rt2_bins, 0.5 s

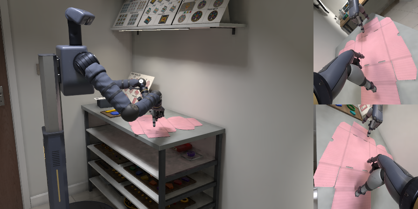R 504 -102 911, 0 0 -100, 52 85 0, 72, tips 15 -12 123, 15 106 124, 6 44 74, -10 40 66, -21 39 60. L 558 176 912, 0 0 -100, -15 99 0, 72, tips 15 12 123, 15 -106 124, 6 -44 74, -10 -40 67, -21 -39 60. Base. Camera -214 -1735 1457, 40 89 -23, 91 -41 0

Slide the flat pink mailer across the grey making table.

0 128 127 112 128 128 128 65 128 128 128 128 128 128 128 128 128 128 128 128 128 128 128 128 126 112 128 128 128 65 128 128 128 128 128 128 128 128 128 128 128 128 128 128 128 128 128 128
